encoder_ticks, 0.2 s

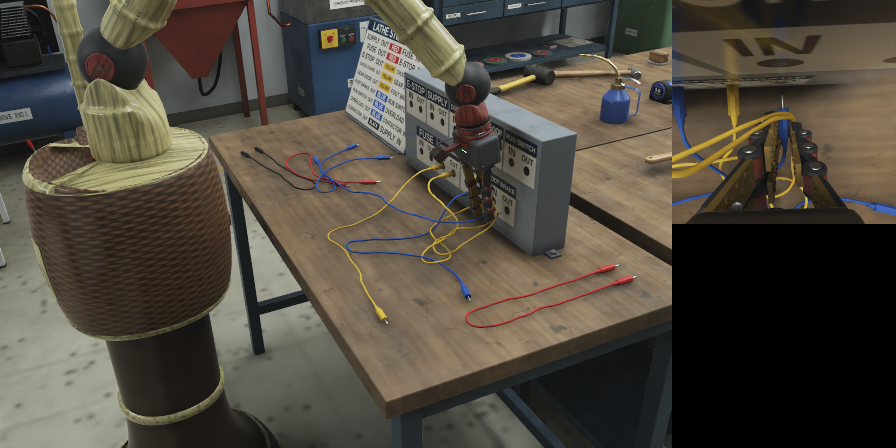R joints 29 39 29 71 11 31 -37, 672 -318 79, 19 1 -98, -1 -100 -1, 11. Torso joints 353. Base. Camera -33 -1325 716, 31 82 -47, 92 -38 -7
2375,2491,2380,2859,2172,2404,1629,11,353,0,0,2048

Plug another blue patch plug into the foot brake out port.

2374,2494,2381,2857,2173,2399,1629,0,353,0,0,2048
